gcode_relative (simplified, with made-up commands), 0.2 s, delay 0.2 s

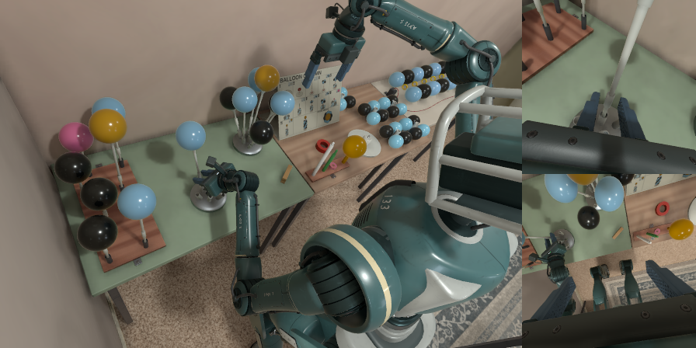R 477 -54 469, 0 0 -100, 0 -100 0, 110. L 545 236 82, 70 28 -66, 41 -91 5, 30. Base. Camera 43 534 908, 41 -47 -78, -51 -83 23

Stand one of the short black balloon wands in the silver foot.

T2 G91 G1 X-15.5 Y-4.9 Z4.8
